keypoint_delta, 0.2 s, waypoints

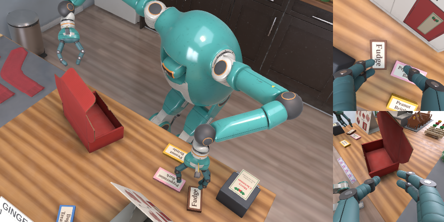R -305 938 1133, 19 65 -74, -97 -1 -25, 36, tips 0 -27 145, 12 26 146, -12 26 146. L 216 1041 634, -4 99 -17, -99 -1 15, 63, tips 0 42 146, 12 -38 147, -12 -38 147. Base. Camera 1128, 9 72 68, 99 -12 0

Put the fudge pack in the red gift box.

R500500500504500501495500499t500500500i500500500m500500500 L520503485498502497509501506t500501500i500496500m500496500 B500500500
